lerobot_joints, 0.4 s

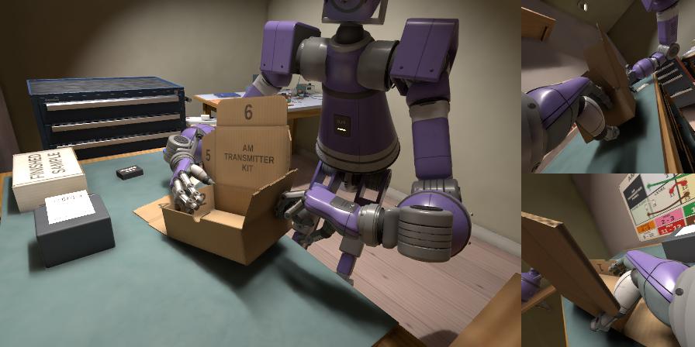R joints 32 36 -10 98 108 -50 -10, 478 -118 78, -10 91 -40, 95 21 24, 96, tips 15 -12 122, 21 106 124, 4 106 125, -13 108 122. L joints 49 21 -1 88 98 -90 -71, 485 107 99, 6 -65 -75, -5 75 -66, 42, tips 15 -19 125, 23 -74 125, 7 -77 125, -10 -40 66. Torso joints 420. Base. Camera 917 334 419, -74 -53 -41, -60 80 5
{"right_j1.pos": 31.9, "right_j2.pos": 35.7, "right_j3.pos": -10.2, "right_j4.pos": 97.8, "right_j5.pos": 108.0, "right_j6.pos": -49.6, "right_j7.pos": -9.9, "right_grip.pos": 100, "right_thumb_x.pos": 15.4, "right_thumb_y.pos": -12.1, "right_thumb_z.pos": 121.8, "right_index_x.pos": 21.2, "right_index_y.pos": 105.6, "right_index_z.pos": 124.2, "right_middle_x.pos": 4.3, "right_middle_y.pos": 106.4, "right_middle_z.pos": 125.5, "right_ring_x.pos": -12.5, "right_ring_y.pos": 107.8, "right_ring_z.pos": 121.6, "left_j1.pos": 48.8, "left_j2.pos": 20.9, "left_j3.pos": -0.9, "left_j4.pos": 87.7, "left_j5.pos": 98.0, "left_j6.pos": -89.8, "left_j7.pos": -70.7, "left_grip.pos": 44, "left_thumb_x.pos": 14.8, "left_thumb_y.pos": -18.5, "left_thumb_z.pos": 124.5, "left_index_x.pos": 23.3, "left_index_y.pos": -74.3, "left_index_z.pos": 125.5, "left_middle_x.pos": 6.9, "left_middle_y.pos": -77.1, "left_middle_z.pos": 125.4, "left_ring_x.pos": -10.4, "left_ring_y.pos": -40.2, "left_ring_z.pos": 65.9, "t1.pos": 420.0, "forward.pos": 0.0, "left.pos": 0.0, "turn_left.pos": 0.0}

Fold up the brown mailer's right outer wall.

{"right_j1.pos": 31.6, "right_j2.pos": 35.6, "right_j3.pos": -11.7, "right_j4.pos": 99.0, "right_j5.pos": 106.0, "right_j6.pos": -47.3, "right_j7.pos": -6.9, "right_grip.pos": 93, "right_thumb_x.pos": 18.4, "right_thumb_y.pos": -7.0, "right_thumb_z.pos": 122.9, "right_index_x.pos": 21.1, "right_index_y.pos": 105.7, "right_index_z.pos": 124.6, "right_middle_x.pos": 4.2, "right_middle_y.pos": 106.3, "right_middle_z.pos": 125.5, "right_ring_x.pos": -14.9, "right_ring_y.pos": 104.3, "right_ring_z.pos": 123.0, "left_j1.pos": 48.6, "left_j2.pos": 20.4, "left_j3.pos": -2.1, "left_j4.pos": 88.3, "left_j5.pos": 96.8, "left_j6.pos": -89.1, "left_j7.pos": -70.1, "left_grip.pos": 60, "left_thumb_x.pos": 14.9, "left_thumb_y.pos": -18.6, "left_thumb_z.pos": 124.5, "left_index_x.pos": 26.3, "left_index_y.pos": -95.3, "left_index_z.pos": 125.5, "left_middle_x.pos": 6.8, "left_middle_y.pos": -86.1, "left_middle_z.pos": 127.5, "left_ring_x.pos": -10.4, "left_ring_y.pos": -40.2, "left_ring_z.pos": 66.0, "t1.pos": 419.9, "forward.pos": 0.0, "left.pos": 0.1, "turn_left.pos": 0.0}
